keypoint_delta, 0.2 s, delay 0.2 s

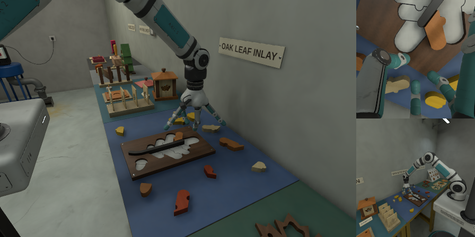R 58 379 651, -1 100 -1, -15 1 99, 43, tips 0 -29 147, 111 -36 131, 17 24 147, -17 24 147, -111 -36 130. Base. Camera 439, 0 48 88, 100 1 0

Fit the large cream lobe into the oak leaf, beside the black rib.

R555508542494501498511500508t500500500i502499498m500500500r500500500l498499498 B500500500
